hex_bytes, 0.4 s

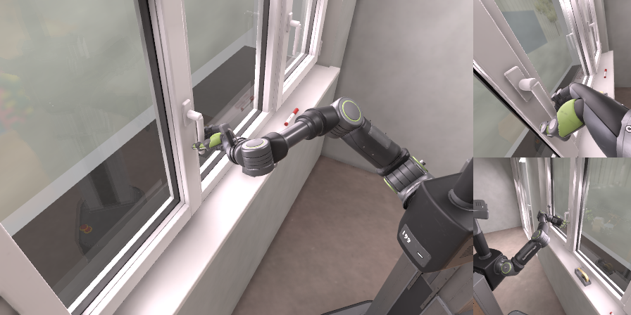R -92 588 695, -89 41 19, 26 10 96, 41, tips 16 24 113, 24 91 112, 6 71 115, -12 70 111, -28 79 98. Camera 952, 0 68 73, 100 -1 0

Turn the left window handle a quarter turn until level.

8008087FF7FF81480A99F8008348018008008008007EF7F78017A98018037A6813
